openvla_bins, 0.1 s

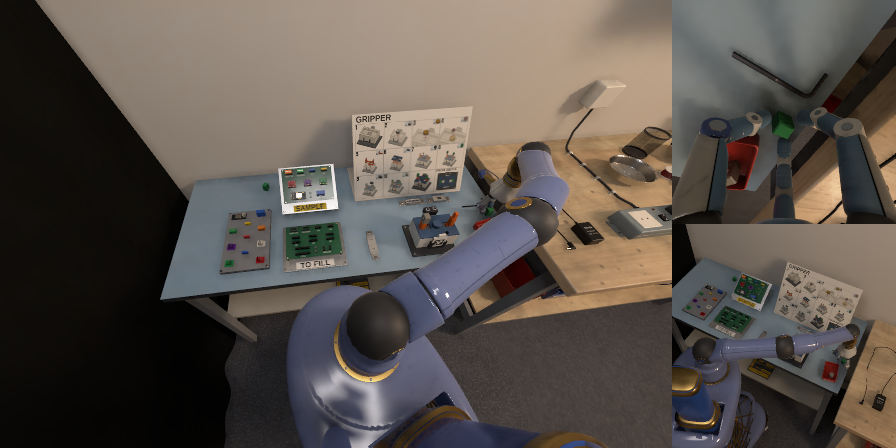R 557 -51 867, 8 54 84, 99 -15 1, 34, tips 0 -25 146, 22 13 146, -21 13 147. Base. Camera 699, 0 -58 -81

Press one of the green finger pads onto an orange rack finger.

128 128 128 128 128 128 46 128 128 128 128 128 128 128 128 128 128 128 128
